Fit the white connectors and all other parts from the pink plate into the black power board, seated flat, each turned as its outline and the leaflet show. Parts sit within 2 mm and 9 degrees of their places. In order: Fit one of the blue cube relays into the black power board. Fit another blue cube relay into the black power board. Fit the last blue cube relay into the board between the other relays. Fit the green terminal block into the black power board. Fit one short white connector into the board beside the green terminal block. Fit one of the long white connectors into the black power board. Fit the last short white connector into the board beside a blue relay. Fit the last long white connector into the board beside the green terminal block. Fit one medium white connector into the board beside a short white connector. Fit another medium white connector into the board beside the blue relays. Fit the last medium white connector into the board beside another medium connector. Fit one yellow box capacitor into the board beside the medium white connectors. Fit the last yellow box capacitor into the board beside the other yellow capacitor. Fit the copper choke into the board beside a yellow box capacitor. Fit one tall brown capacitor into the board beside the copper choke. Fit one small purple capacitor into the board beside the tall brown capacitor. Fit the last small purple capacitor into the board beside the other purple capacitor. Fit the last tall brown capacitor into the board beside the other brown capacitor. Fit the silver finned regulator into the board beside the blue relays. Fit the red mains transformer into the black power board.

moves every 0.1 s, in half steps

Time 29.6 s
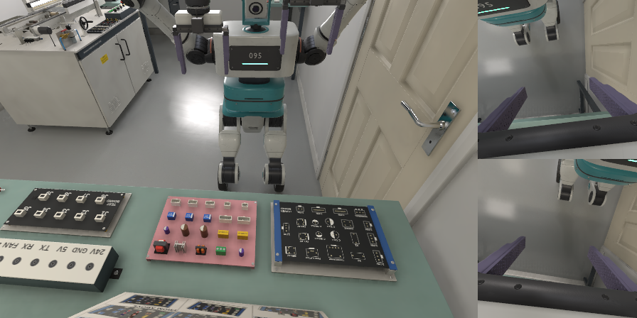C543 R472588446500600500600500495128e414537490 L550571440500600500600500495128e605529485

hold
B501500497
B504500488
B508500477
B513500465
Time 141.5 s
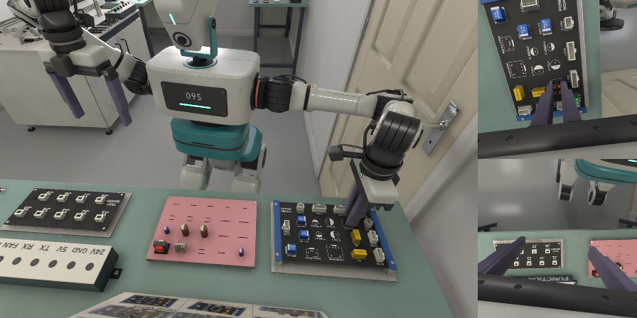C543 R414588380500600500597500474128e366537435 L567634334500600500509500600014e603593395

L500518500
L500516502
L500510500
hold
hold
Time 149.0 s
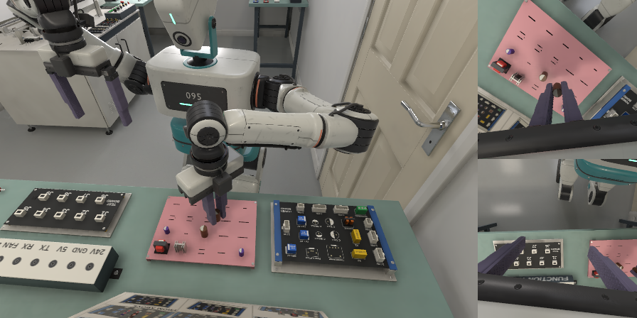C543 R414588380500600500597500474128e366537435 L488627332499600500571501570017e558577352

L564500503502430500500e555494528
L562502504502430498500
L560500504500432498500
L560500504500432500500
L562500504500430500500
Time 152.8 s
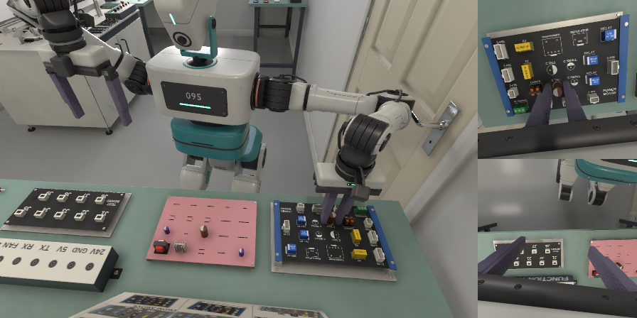C543 R414588380500600500597500474128e366537435 L556635336500600500400500508024e602591391

L496434499
L489422496
L458434486e473460457
L428458476
L410480468502500500500
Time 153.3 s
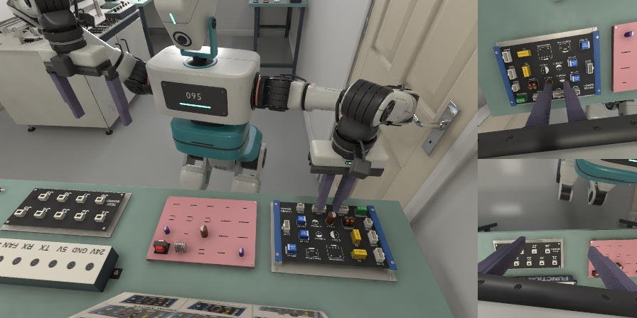C543 R414588380500600500597500474128e366537435 L547618333500600499400500508024e595583381

L401496465
L399500464
L399502466
L399508466e434474448
L401518465e433480453
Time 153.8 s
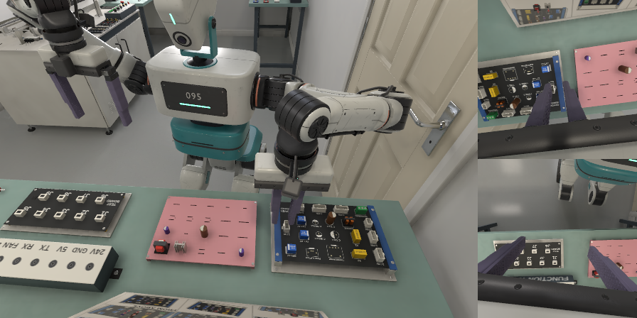C543 R414588380500600500597500474128e366537435 L520619324501600501400501508024e578575364

L407532466e436492456
L416550470
L438560478
L463560487
L484548493
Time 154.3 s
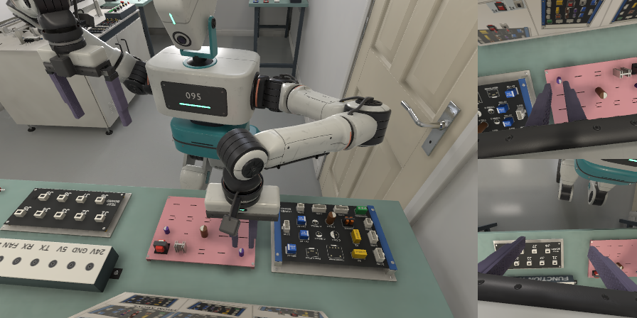C543 R414588380500600500597500474128e366537435 L500631317501600501400501508024e564576355

L495532497
hold
L502504500
hold
hold
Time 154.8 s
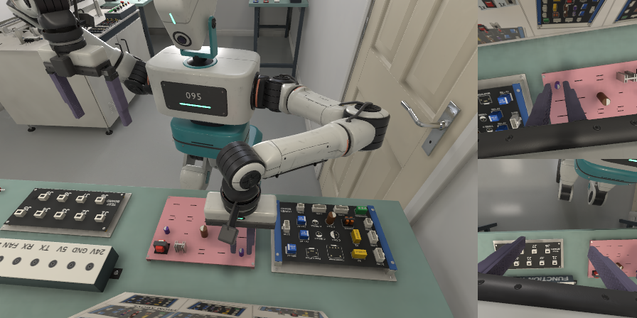C543 R414588380500600500597500474128e366537435 L500636317500600500400500508024e564578354

L500516500
L500530502
L500528502
L500516500
L500508498
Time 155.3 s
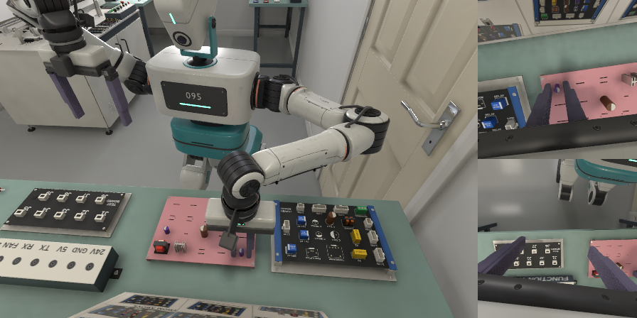C543 R414588380500600500597500474128e366537435 L500641317500600500400500508024e565580354

hold
hold
L500500502500500500483
hold
hold
hold
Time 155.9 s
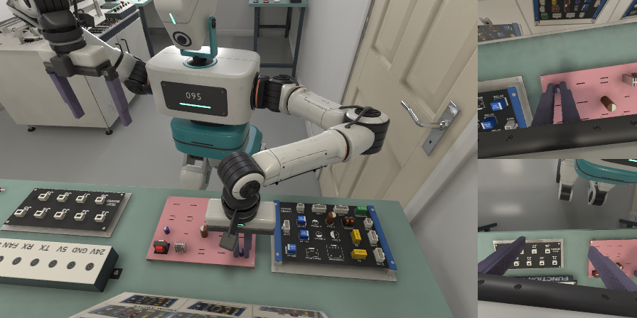C543 R414588380500600500597500474128e366537435 L500641317500600500400500508011e565580354

hold
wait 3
L500488500
L502474500500502500500
L515458505500506500500
L533448514500516500500
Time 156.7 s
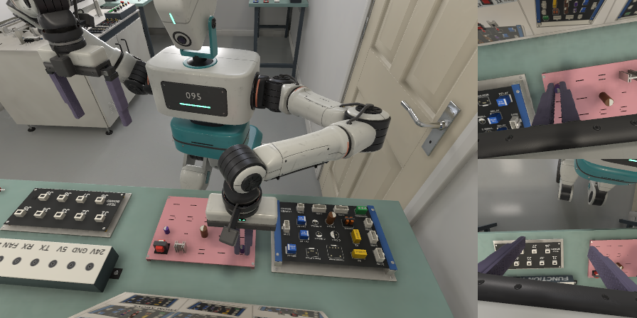C543 R414588380500600500597500474128e366537435 L501636318500600500401500510011e566579355

L553454522500538500500
L567466527500560500500
L569478527500570500500
L564486526502570500500e548504537
L560492524502570498500
